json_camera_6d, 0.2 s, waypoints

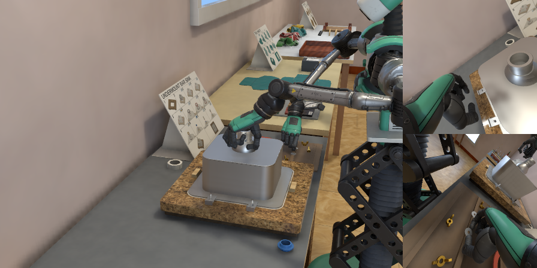R 385 65 1905, -1 93 36, -31 34 -89, 8, tips 18 30 106, 18 62 107, 6 44 73, -10 40 65, -21 39 59. L 117 48 1337, 0 93 36, 97 9 -21, 13, tips 17 -27 106, 17 -67 107, 7 -43 74, -9 -40 66, -21 -39 60. Base. Camera 1513, 0 -93 -36
{"right": {"position": [0.385, 0.065, 1.905], "rotation": [0.950, 0.119, -0.287, -0.311, 0.342, -0.887], "gripper": 0.008, "thumb": [0.018, 0.030, 0.106], "index": [0.018, 0.062, 0.107], "middle": [0.006, 0.044, 0.073], "ring": [-0.010, 0.040, 0.065], "little": [-0.021, 0.039, 0.059]}, "left": {"position": [0.117, 0.048, 1.337], "rotation": [0.227, -0.349, 0.909, 0.974, 0.086, -0.210], "gripper": 0.013, "thumb": [0.017, -0.027, 0.106], "index": [0.017, -0.067, 0.107], "middle": [0.007, -0.043, 0.074], "ring": [-0.009, -0.040, 0.066], "little": [-0.021, -0.039, 0.060]}, "base": [0.000, 0.000, 0.000]}

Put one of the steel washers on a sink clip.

{"right": {"position": [0.385, 0.065, 1.904], "rotation": [0.951, 0.119, -0.287, -0.311, 0.342, -0.887], "gripper": 0.000, "thumb": [0.018, 0.036, 0.104], "index": [0.019, 0.055, 0.104], "middle": [0.006, 0.044, 0.070], "ring": [-0.010, 0.040, 0.062], "little": [-0.021, 0.039, 0.058]}, "left": {"position": [0.117, 0.048, 1.336], "rotation": [0.241, -0.344, 0.907, 0.971, 0.088, -0.225], "gripper": 0.013, "thumb": [0.017, -0.027, 0.107], "index": [0.017, -0.067, 0.107], "middle": [0.007, -0.043, 0.074], "ring": [-0.009, -0.040, 0.065], "little": [-0.021, -0.039, 0.060]}, "base": [0.000, 0.000, 0.000]}
